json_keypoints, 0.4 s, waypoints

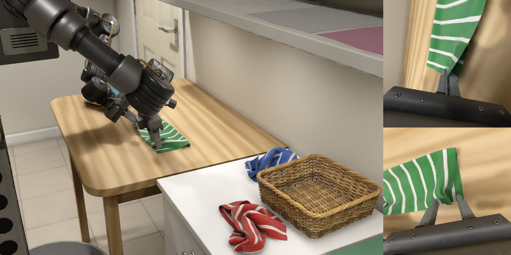R 414 -154 32, 21 16 -97, 2 -99 -16, 45. L 419 65 24, 71 -10 -70, -71 -3 -71, 2. Camera -36 -1467 691, 37 83 -40, 91 -42 -2
{"right": {"points": [388.7, -173.1, 147.9, 413.4, -122.3, 37.1, 414.3, -186.6, 27.0]}, "left": {"points": [334.1, 76.6, 107.8, 411.1, 64.7, 15.9, 426.6, 65.4, 31.3]}}

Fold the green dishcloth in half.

{"right": {"points": [386.7, -159.8, 156.6, 411.3, -108.9, 45.8, 412.4, -173.3, 35.7]}, "left": {"points": [334.0, 76.8, 107.8, 411.6, 64.9, 16.4, 426.1, 65.6, 30.9]}}
